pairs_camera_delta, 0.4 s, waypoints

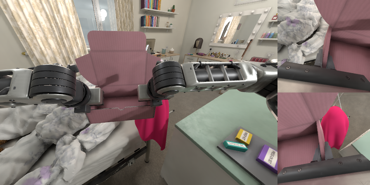R 44 27 403, -9 27 96, 99 -7 11, 9. L -179 44 376, -10 28 95, 99 -6 12, 9. Base. Head -8 32. Camera 460, 0 -85 -53

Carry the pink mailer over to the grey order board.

R: position x=+1 y=+0 z=+0 rotation rx=+0.0 ry=+0.0 rz=-0.3 grip=-9 | L: position x=+1 y=-1 z=+0 rotation rx=+0.1 ry=-0.2 rz=+0.0 grip=-9 | base forward=+27 left=-4 turn_left=-14.1
